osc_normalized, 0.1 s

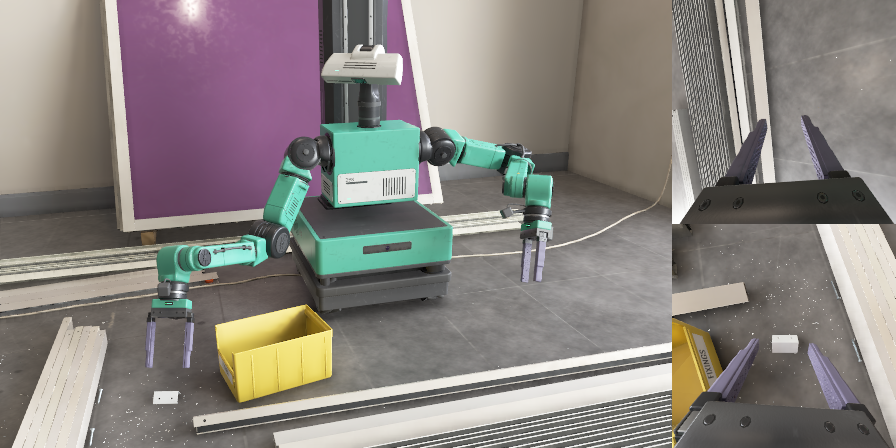R 454 -592 82, 50 -16 -85, -31 -95 -1, 72. L 457 295 177, 40 -26 -88, -91 0 -41, 50. Camera 1699 -517 791, -92 23 -31, 25 97 -2

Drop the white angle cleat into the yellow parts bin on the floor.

[0.007, -0.012, -0.051, 0.000, 0.000, 0.000, -0.80, 0.000, 0.000, 0.000, 0.000, 0.000, 0.000, -0.25]
